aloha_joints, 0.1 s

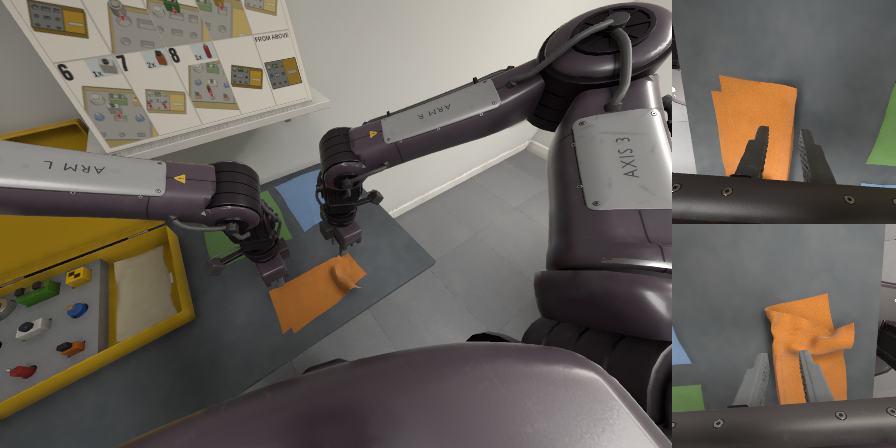R joints 117 28 -123 113 -63 14 67, 428 -110 103, 0 0 -100, -97 -25 0, 30. L joints 117 20 -121 118 -60 13 109, 386 57 103, 0 0 -100, 97 25 0, 30. Torso joints 655. Base. Head -15 52. Camera 128 -20 599, 59 -16 -79, -26 -97 0
[2.050, 0.341, -2.106, 2.052, -1.047, 0.235, 1.909, 0.27, 2.038, 0.485, -2.154, 1.976, -1.093, 0.237, 1.174, 0.27, 0.655, 0.000, 0.000, 0.000, -0.263, 0.906]

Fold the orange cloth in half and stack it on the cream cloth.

[2.049, 0.344, -2.106, 2.060, -1.047, 0.231, 1.913, 0.31, 2.039, 0.484, -2.155, 1.982, -1.089, 0.235, 1.149, 0.64, 0.655, 0.000, 0.000, 0.000, -0.261, 0.907]
